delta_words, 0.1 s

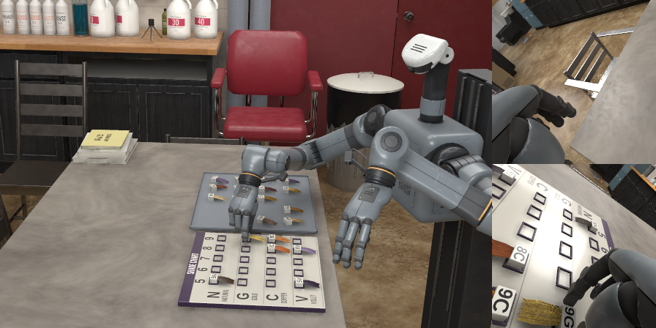R 18 840 1727, -1 100 -4, -38 -4 -92, 13, tips 15 26 123, 25 66 125, 6 45 64, -14 43 56. L 237 631 1242, 0 100 0, 54 0 84, 96, tips 17 13 122, 29 -106 123, 6 -107 125, -18 -107 121. Base. Camera 1633, 1 34 94, 100 -2 0

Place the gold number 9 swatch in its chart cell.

R left 1 up 13 near 2 tipaway 0 open 4t501497500i501505500m500500501r500500501 L right 0 B500500500
